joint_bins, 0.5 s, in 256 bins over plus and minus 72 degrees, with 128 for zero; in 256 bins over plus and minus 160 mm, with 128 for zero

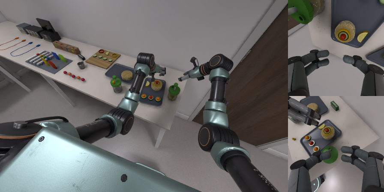R joints 45 -11 69 22 -90 45, 691 -26 196, 32 53 -79, 83 -56 -3, 22, tips 0 -20 129, 12 19 130, -12 19 130. L joints 35 -8 81 2 -81 -73, 706 141 158, 56 -18 -81, -14 94 -31, 31, tips 0 25 129, 12 -23 130, -12 -23 130. Torso joints 731. Base. Head 20 53. Camera 124 27 684, 56 21 -80, 34 -94 0

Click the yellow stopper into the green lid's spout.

128 128 128 128 128 128 43 128 128 128 128 128 128 128 128 128 128 128 128 128 128 128 62 128 128 128 128 128 128 128 128 128 128 135 51 157 128 128
